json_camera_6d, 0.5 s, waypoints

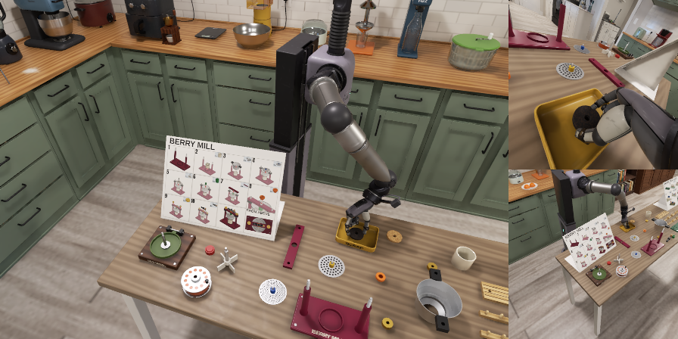R 346 211 1144, 5 96 26, -100 6 -6, 26, tips 12 13 104, 12 67 105, 5 37 53, -8 37 47. Base. Camera 921, -1 -77 -64
{"arm": {"position": [0.346, 0.211, 1.144], "rotation": [0.074, 0.256, -0.964, -0.996, 0.064, -0.059], "gripper": 0.026, "thumb": [0.012, 0.013, 0.104], "index": [0.012, 0.067, 0.105], "middle": [0.005, 0.037, 0.053], "ring": [-0.008, 0.037, 0.047]}, "base": [0.000, 0.000, 0.000]}

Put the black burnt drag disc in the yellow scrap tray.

{"arm": {"position": [0.346, 0.214, 1.147], "rotation": [0.074, 0.257, -0.964, -0.996, 0.067, -0.058], "gripper": 0.011, "thumb": [0.013, 0.028, 0.102], "index": [0.014, 0.052, 0.103], "middle": [0.005, 0.038, 0.053], "ring": [-0.008, 0.037, 0.047]}, "base": [0.000, 0.000, 0.000]}
